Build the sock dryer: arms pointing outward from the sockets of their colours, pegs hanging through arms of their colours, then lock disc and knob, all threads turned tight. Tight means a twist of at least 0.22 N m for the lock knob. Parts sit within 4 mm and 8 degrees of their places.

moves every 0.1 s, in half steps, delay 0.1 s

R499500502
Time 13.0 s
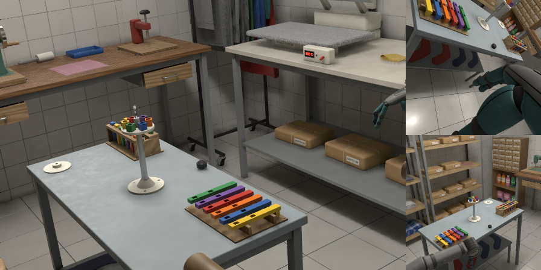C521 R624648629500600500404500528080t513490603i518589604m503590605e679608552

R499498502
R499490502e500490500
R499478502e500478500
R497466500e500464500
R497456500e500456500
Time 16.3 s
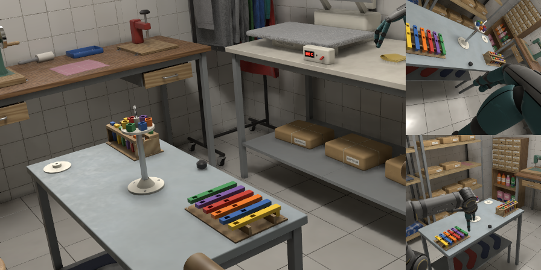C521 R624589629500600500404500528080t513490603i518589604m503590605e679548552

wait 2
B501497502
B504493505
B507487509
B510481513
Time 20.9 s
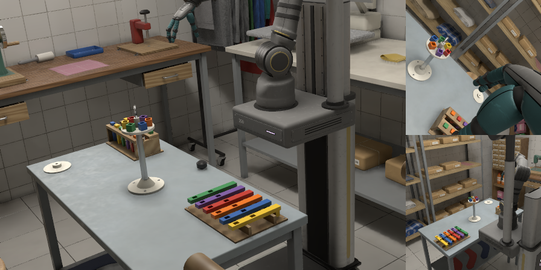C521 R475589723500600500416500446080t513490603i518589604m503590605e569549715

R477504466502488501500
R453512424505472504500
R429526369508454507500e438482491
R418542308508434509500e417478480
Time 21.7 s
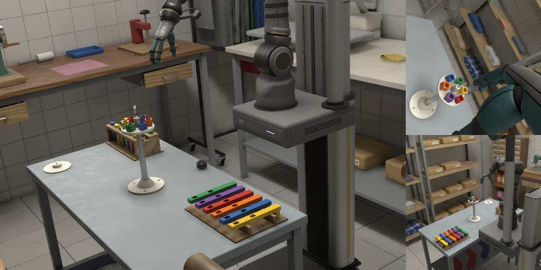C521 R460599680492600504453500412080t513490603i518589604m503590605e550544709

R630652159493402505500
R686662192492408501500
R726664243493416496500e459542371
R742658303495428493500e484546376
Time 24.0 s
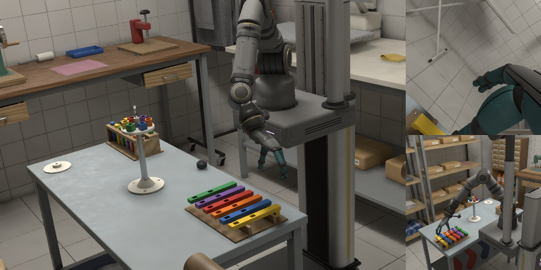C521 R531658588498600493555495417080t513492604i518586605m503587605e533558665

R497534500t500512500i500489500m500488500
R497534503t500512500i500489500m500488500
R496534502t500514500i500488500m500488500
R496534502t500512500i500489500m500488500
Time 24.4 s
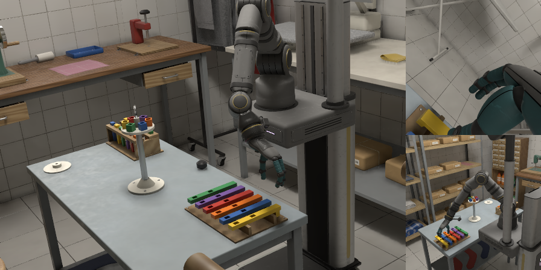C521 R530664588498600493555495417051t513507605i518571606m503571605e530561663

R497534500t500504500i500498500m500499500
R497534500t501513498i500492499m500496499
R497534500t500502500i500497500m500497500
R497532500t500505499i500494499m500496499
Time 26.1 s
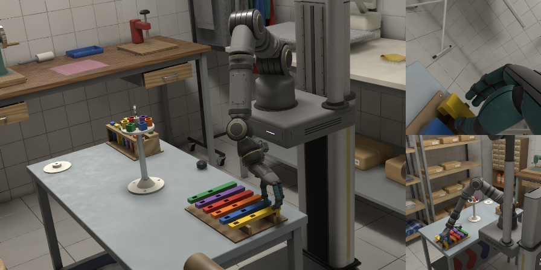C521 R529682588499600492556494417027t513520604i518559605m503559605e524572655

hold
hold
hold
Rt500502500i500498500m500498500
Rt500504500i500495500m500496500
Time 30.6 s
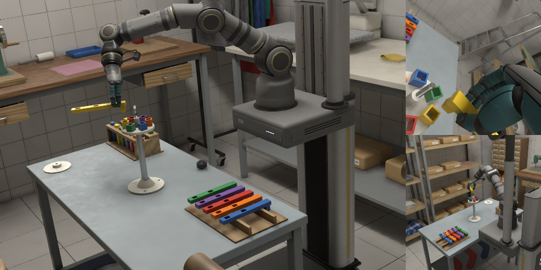C521 R422623657493600494508494400015t513525604i518552605m503553605e499568689

hold
hold
hold
hold
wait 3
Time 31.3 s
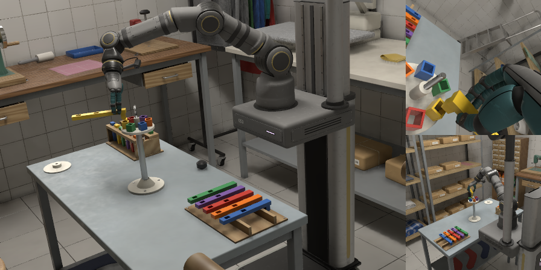C521 R422627657492600494508494400015t513525604i518552605m503553605e498570689

R501500498
hold
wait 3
R502508504500502503500
R503516505500504506500
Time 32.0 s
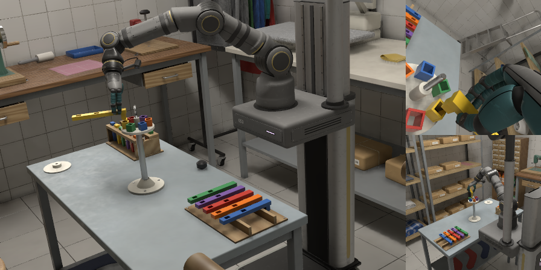C521 R422628657492600494508494400015t513525604i518552605m503553605e498569689

R505524504
R503526503
R502528501e498506490
R500526500
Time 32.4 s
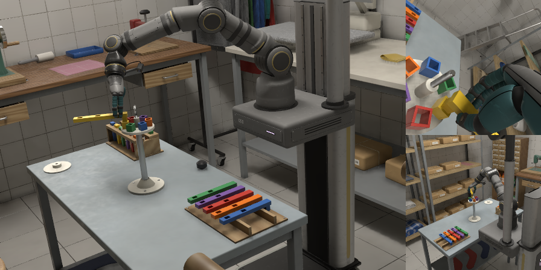C521 R423631658490599494506495400015t513525604i518552605m503553605e499568688

R500518500
hold
hold
Rt500512497i499492498m501496499
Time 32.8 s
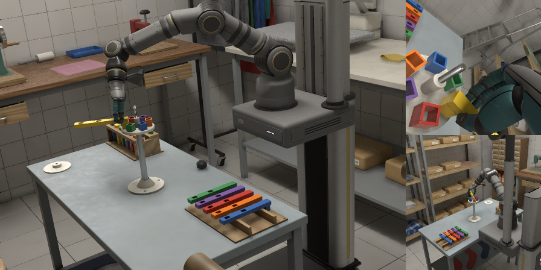C521 R423635658490599494506495400015t513525604i518552605m503553605e498569687

R500498500t500504499i500497499m500499499
R500496500t500499500i500501500m500501500
R500492500t500499500i500501500
R499470502t500498500i500502500m500502500
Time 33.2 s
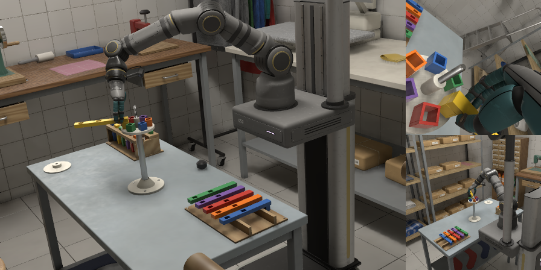C521 R423634658490599494506495400018t513523604i518554605m503554605e498569687

R503442500t500498500i500502500m500502500
R517412493500498500500m500502500
R538398481500496500500i500502500m500502500
R573414463501490498500i500502500
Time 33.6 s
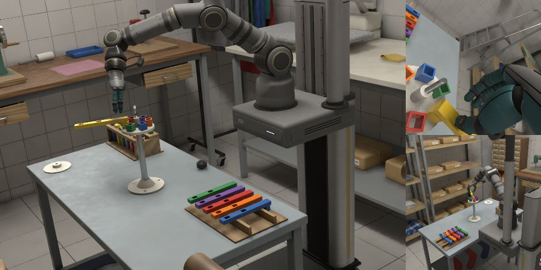C521 R424624657490599494507495400022t512522604i518556605m503556605e500567688

R604444448500486497500i500502500
R624480438500482497500t500499500m500501500
R629502438500480497500
R628524437500480497500
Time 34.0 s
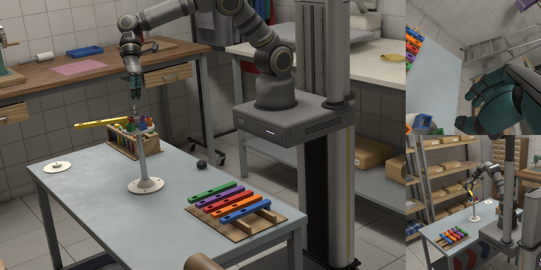C521 R442615648491599493515495401024t512521604i518558605m503558605e513556688

R625540440501480496500
R618558441501480496500
R613570445500480497500
R607580448500480497500
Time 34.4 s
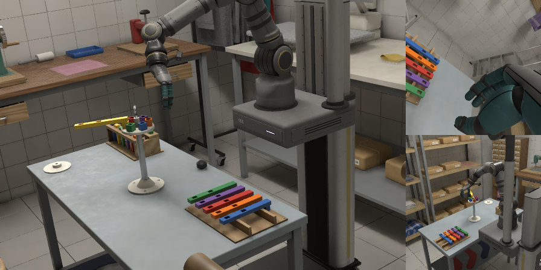C521 R464622637493600493527495404024t512521604i518558605m503558605e525549689

R604586448500480497500
R600592450501480498500
R599594451501480498500
R598596453501482498500e495514461
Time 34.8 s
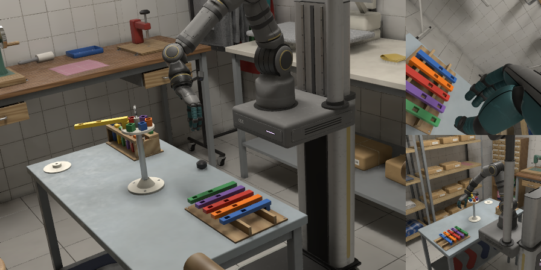C521 R483638628495600492538495408024t512521604i518558605m503558605e528549688

R598596453500482497500e491520452
R595598453500482497500
R593598454500482497500
R585604458501484498500
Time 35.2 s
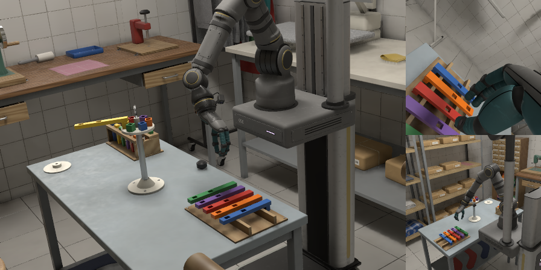C521 R500655620497600492548495413024t512521604i518558605m503558605e527552680

R573606466501486498500
R551598475500490500500
R527580487498494499500
R510550495
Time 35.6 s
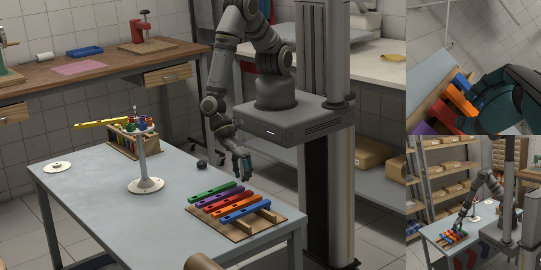C521 R512673614498600493555495417024t512521604i518558605m503558605e522560670

R503522500
hold
hold
hold
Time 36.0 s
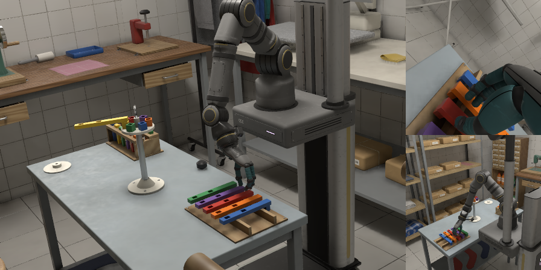C521 R513678613499600492555494417024t512521604i518558605m503558605e519564667

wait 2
R497512500
R496526499
R496536499
R497534500
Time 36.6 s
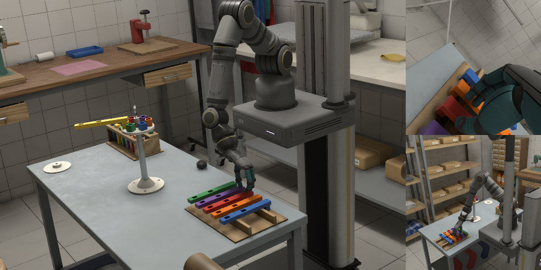C521 R513680613499600492555494417024t512521604i518558605m503558605e518565666

R499522502
R499510502
hold
hold
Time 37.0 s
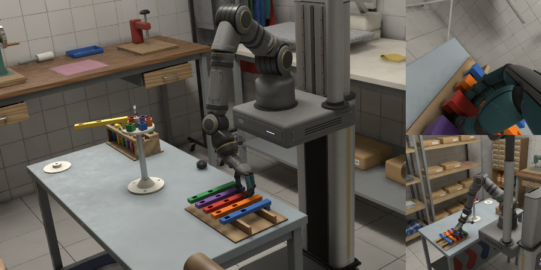C521 R513684613499600492555494417024t512521604i518558605m503558605e516568664

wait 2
Rt500504500i500496500m500496500
hold
Rt500504500i500495500m500496500
Rt500503500i500495500m500496500
Rt500499500i499500500m500495500
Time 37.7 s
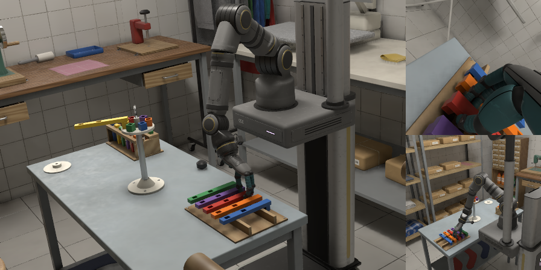C521 R513684613499600492555494417018t512523604i518554605m503554605e516568664

Rt501505499i500497499m500499500
Rt501513497i500493498m500498499
R499500502t502519494i500490496m500497498
R499486502t501517495
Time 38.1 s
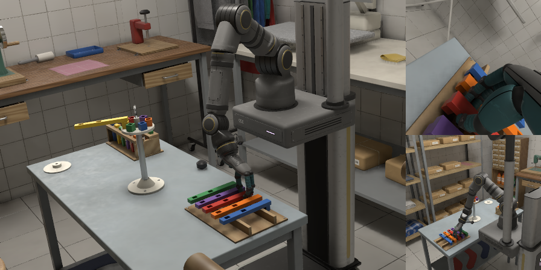C521 R513684613499600492555494417016t513525604i518553605m503553605e516568664

R499458502t502517494i499488496m501494497
R495424503500502500500
R488394508502506501500
R473380519500516500500
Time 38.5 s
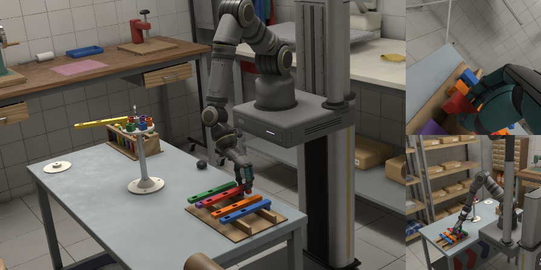C521 R512676613499600492555494417015t513526604i518553605m504553605e518564667

R453378533500528500500
R433388545500538500500
R420398555500546500500
R414404558500550500500
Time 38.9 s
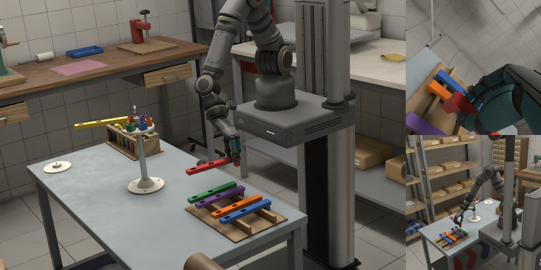C521 R504655619497600493540495408015t513525604i518553605m504553605e527552680

R413406559500552500500
R412406558502552501500
R412408558500552503500
R410410560500552503500
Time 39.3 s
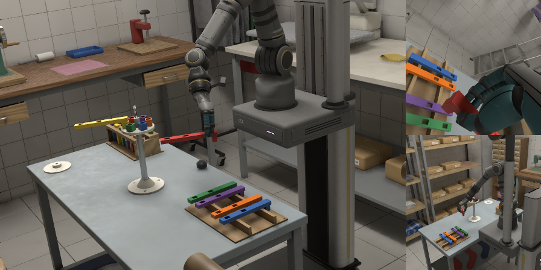C521 R489639629495600494510495401015t513525604i518553605m504553605e535546692

R409410561499554502500
R406414561500554500500
R404420564500554500500
R399428566502554501500
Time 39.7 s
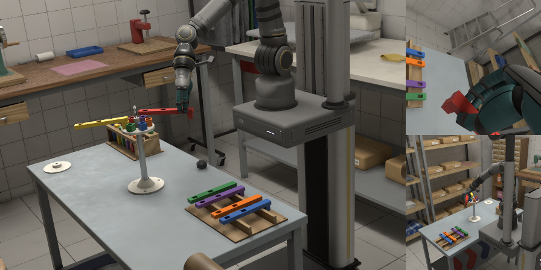C521 R473623640492600496477494403015t513525604i518553605m504553605e541544701

R395438570502556501500
R391452572502556501500
R386468575502556501500
R383484576502554501500
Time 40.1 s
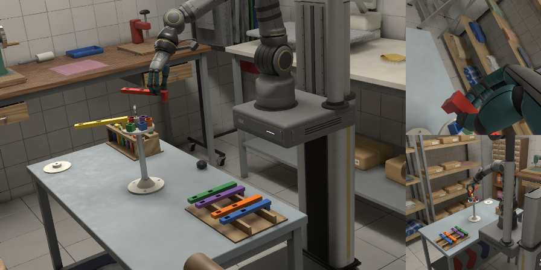C521 R454613653491600499446495416015t513525604i518553605m504553605e541544702

R384500577502552501500
R393526571500548503500
R409558561500542503500
R435580541500530503500
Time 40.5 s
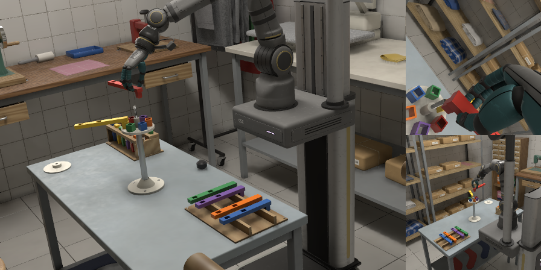C521 R433615667491600503421495438015t513525604i518553605m504553605e529547696

R463582524502516501500
R486564509e473512482
R497536503e488506489
hold
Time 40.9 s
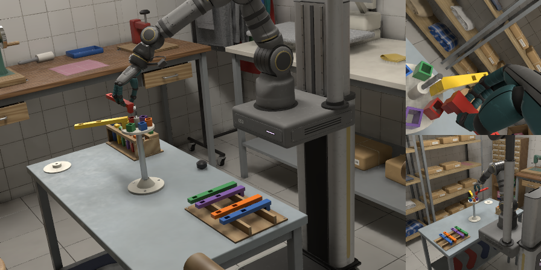C521 R428627670491600504417495444015t513525604i518553605m504553605e524549693

hold
hold
R501508496500502500500
R499516492498502499500
R499524492
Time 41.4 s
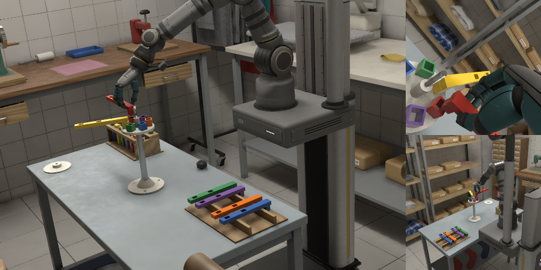C521 R428628670491599504417494444015t513525604i518553605m504553605e523550693

R500526497
R500528500500502500500
R500526500
R500518500
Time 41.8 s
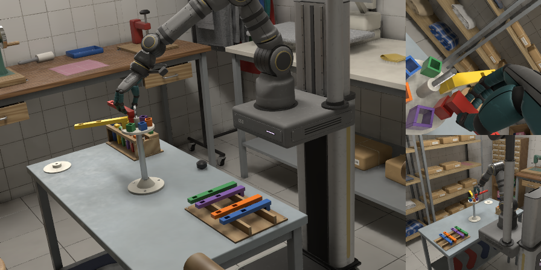C521 R428632669491600503417495445015t513525604i518553605m504553605e521550692

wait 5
Rt501509498i500494498m500497499
Rt500499500i500499500m500499500
R498498499i500501500m500501500
R498492499t500499500i500502500m500502500
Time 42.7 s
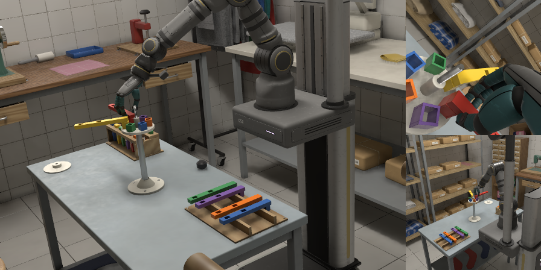C521 R428634669491600504416495446017t513524604i518553605m504554605e521551692

R500472500t500499500i500502500m500503500
R501446498500498500500t500498500i500503500m500503500
R512416492500494500500t500497500i500503500
R529400483500486500500i500503500m500502500
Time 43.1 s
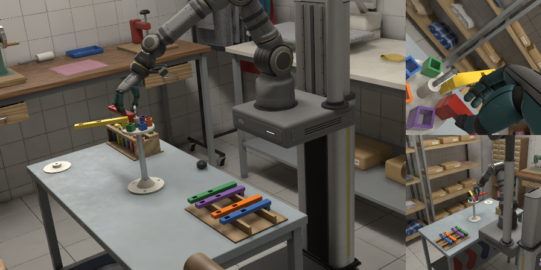C521 R428630669491600504416495445021t512523604i518555605m504557605e522550692

R561414463498472499500
R592442447498458499500
R612478433500446497500t500499500m500501500
R617502430501442498500
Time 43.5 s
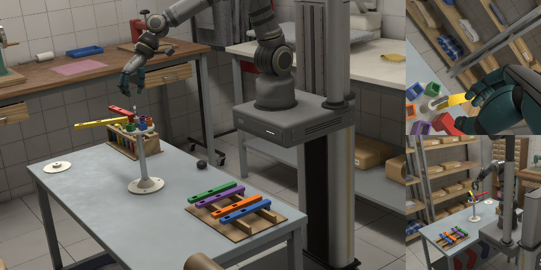C521 R437616663491600502425494434025t512520604i518558605m504558605e532546697

R615526430500440497500
R612546430498440499500
R606562436498440499500i499501500
R602574438498440499500
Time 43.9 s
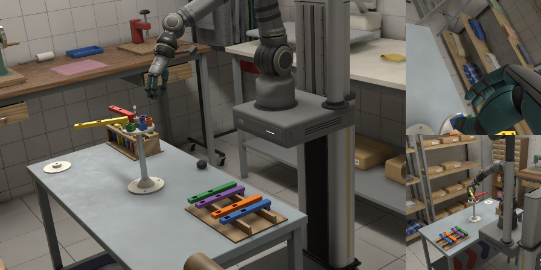C521 R460620650491600498457495410026t512520604i518558605m504559605e540544701

R596582443500440497500
R591590445500442497500
R587594446500442497500
R586596448500444497500
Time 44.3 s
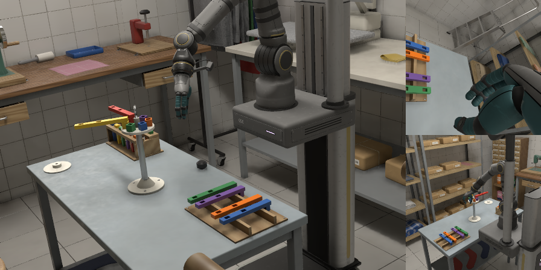C521 R475632640493600496487495401027t512520604i517559605m504559605e538545698

R585596449498444499500
R585596449498444499500
R583598451500444500500
R580600451500446500500e452542421
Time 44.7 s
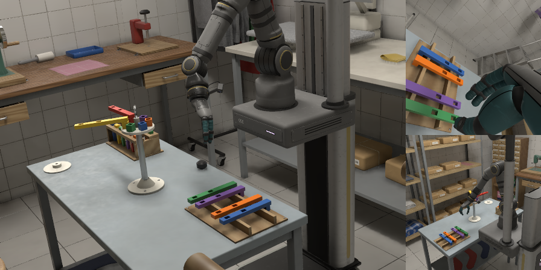C521 R491649631496600494521495402027t512520604i517559605m504559605e530548689

R572604457500450500500e451552420
R561606463498458499500e451560422
R541596475498472499500
R523578486500484500500
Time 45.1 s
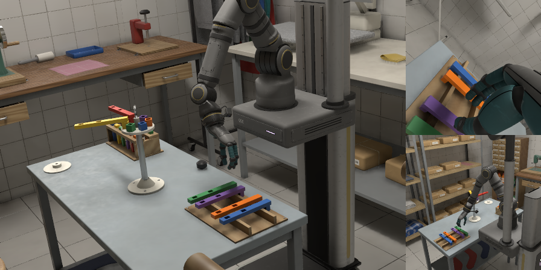C521 R504668623498600493550495413027t512520604i517559605m504559605e522556675

R510546495500494500500
R503520500
hold
hold
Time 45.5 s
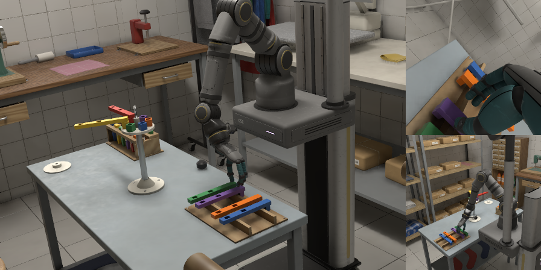C521 R508678621499600493556495417027t512520604i517559605m504559605e517563669

R496512502
R496524502
R496534502
R497532503
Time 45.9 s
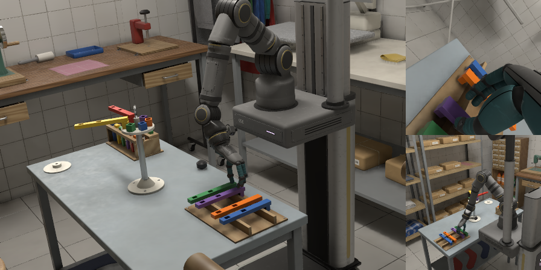C521 R507680621499600493556495417027t512520604i517559605m504559605e516564668

R497522503
hold
hold
hold
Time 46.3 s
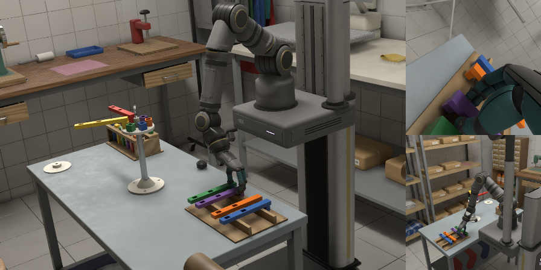C521 R507684621499600493556495417027t512520604i517559605m504559605e513567667

Rt500502500i500497500m500497500
Rt500505500i500495500m500495500
Ri500495500
Rt500504500i500495500m500495500
Rt500504500i500494500m500495500
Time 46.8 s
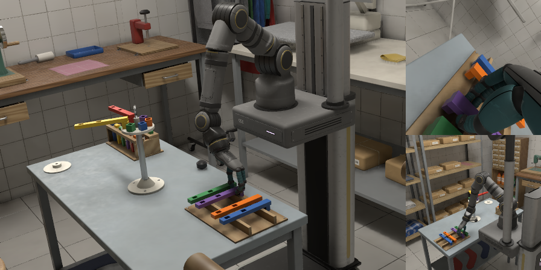C521 R507684621499600493556495417019t512523604i517555605m504555605e513567667

Rt500499500i500496500m499500500
Rt501506498i500496498m500499499
Rt502514496i500493497m500497498
R500496500t502519494i500490496m500495498
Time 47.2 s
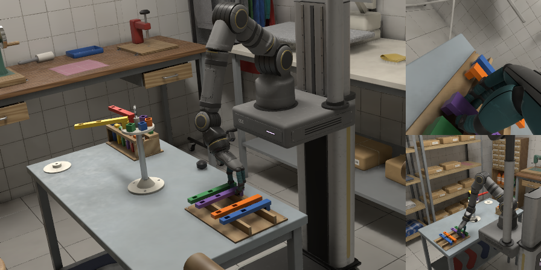C521 R507684621499600493556495417017t512523604i517552605m504553605e513567667

R500472500m500495498
R499440502m500494498
R493404505500506500500
R486380509502516501500
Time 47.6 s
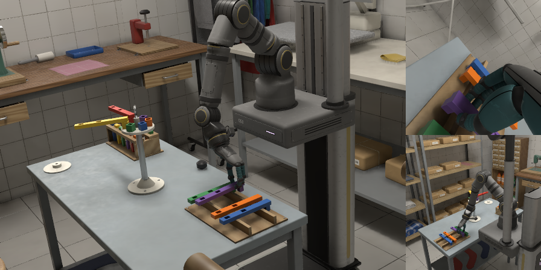C521 R507678621499600493555495417015t513525604i518552605m503553605e515564669

R472376520506536502500
R457384531509556505500
R447402539514568505500
R443416541514574505500
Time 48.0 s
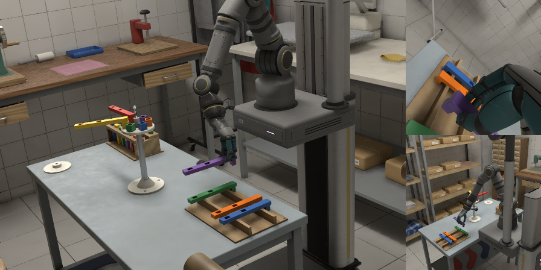C521 R502657625495600497534499406015t513525604i518552605m503553605e527551681

R442426542517574502500
R440430541517576502500
R439430539517576499500
R439430539514576499500
